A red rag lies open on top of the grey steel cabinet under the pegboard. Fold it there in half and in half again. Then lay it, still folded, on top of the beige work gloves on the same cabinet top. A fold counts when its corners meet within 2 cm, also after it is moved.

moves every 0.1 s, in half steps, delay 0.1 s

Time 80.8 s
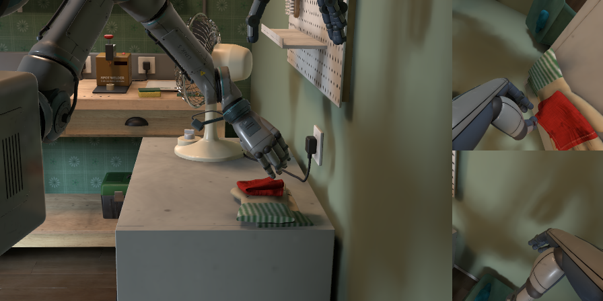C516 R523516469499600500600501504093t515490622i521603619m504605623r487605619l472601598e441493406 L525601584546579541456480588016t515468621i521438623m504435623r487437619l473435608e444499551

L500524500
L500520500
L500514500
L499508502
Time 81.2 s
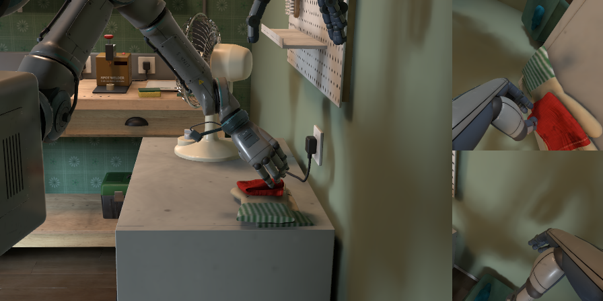C516 R523516469499600500600501504093t515490622i521603619m504605623r487605619l472601598e441493406 L525606584546578542456479587016t515468622i521437623m504437623r487437619l473435608e445502553

hold
L500500500
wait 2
L506494500498502499500
L511490502496502499500
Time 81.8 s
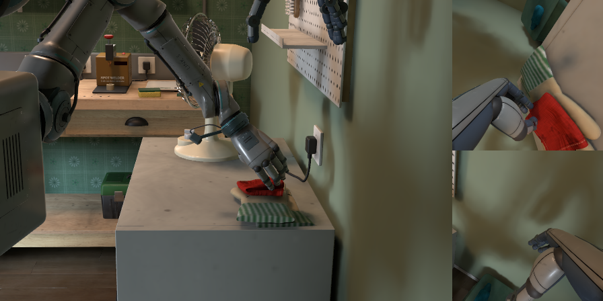C516 R523516469499600500600501504093t515490622i521603619m504605623r487605619l472601598e441493406 L525606584546578541456480588016t515468622i521437623m504437623r487437619l473435608e445502554

L517494504494504498500
L518500507493506496500
L512508508494506498500
L506512505496504499500
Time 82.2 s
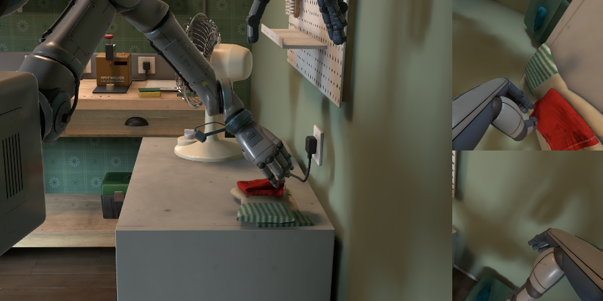C516 R523516469499600500600501504093t515490622i521603619m504605623r487605619l472601598e441493406 L528605585549579536459485590016t515468622i521437623m504437623r487437619l473435608e447505555

L502508501
hold
hold
hold
